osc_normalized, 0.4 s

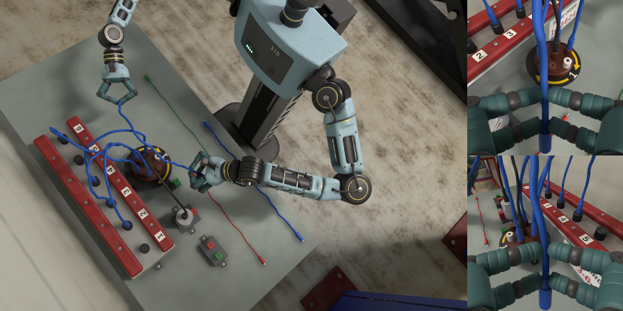R 538 -174 207, 45 80 -40, 87 -50 0, 3, tips 18 -9 109, 19 10 109, -19 10 109, -19 -10 108. L 485 133 196, 47 -56 -68, -77 -64 1, 3, tips 19 9 109, 19 -10 109, -19 -10 108, -19 10 109. Base. Camera 721 334 1263, -33 -14 -93, -76 63 17

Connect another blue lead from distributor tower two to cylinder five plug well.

[0.376, 0.052, 0.065, 0.231, -0.182, -0.324, 1.00, 0.000, 0.000, 0.000, 0.000, 0.000, 0.000, 0.000, 0.000, 0.000, 0.000, 0.000, 0.000, 0.166, -0.195, 0.053, -0.192, -0.218, 0.235, 1.00, 0.000, 0.000, 0.000, 0.000, 0.000, 0.000, 0.000, 0.000, 0.000, 0.000, 0.000, 0.000, 0.000, 0.000, 0.000]
